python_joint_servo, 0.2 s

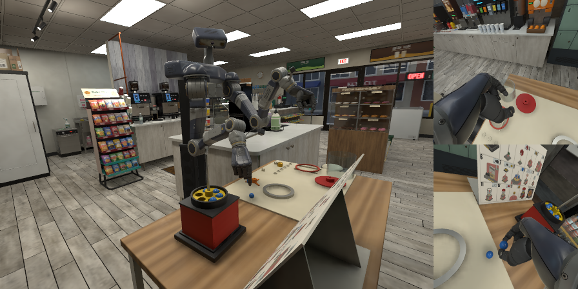R joints 62 0 -44 112 -19 -81 47, 409 -366 993, 13 9 -99, 43 -90 -3, 8, tips 15 31 124, 15 63 125, 7 45 64, -10 42 57, -21 42 52. L joints -21 54 -8 89 -12 -104 60, 578 -8 1244, 20 -38 -90, -87 -49 2, 16, tips 15 -25 124, 15 -68 125, 6 -43 75, -10 -40 66, -21 -39 59. Torso joints 748. Base. Camera 661 -1074 1314, -47 85 -22, 88 48 -4
right.servo_j([1.088, 0.003, -0.769, 1.954, -0.340, -1.418, 0.819])
right.gripper.move(0.008)
right.move_thumb(0.015, 0.031, 0.124)
right.move_index(0.015, 0.063, 0.125)
right.move_middle(0.007, 0.045, 0.064)
right.move_ring(-0.010, 0.042, 0.057)
right.move_little(-0.021, 0.042, 0.052)
left.servo_j([-0.374, 0.947, -0.148, 1.561, -0.213, -1.817, 1.045])
left.gripper.move(0.016)
left.move_thumb(0.015, -0.025, 0.124)
left.move_index(0.015, -0.068, 0.125)
left.move_middle(0.006, -0.043, 0.075)
left.move_ring(-0.010, -0.040, 0.066)
left.move_little(-0.021, -0.039, 0.059)
torso.move(0.748)
base.move(0.000, 0.000, 0.000)

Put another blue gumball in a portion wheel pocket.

right.servo_j([1.173, -0.005, -0.665, 2.022, -0.250, -1.423, 0.645])
right.gripper.move(0.000)
right.move_thumb(0.016, 0.037, 0.123)
right.move_index(0.016, 0.056, 0.123)
right.move_ring(-0.010, 0.041, 0.058)
right.move_little(-0.021, 0.041, 0.053)
left.move_ring(-0.010, -0.040, 0.065)
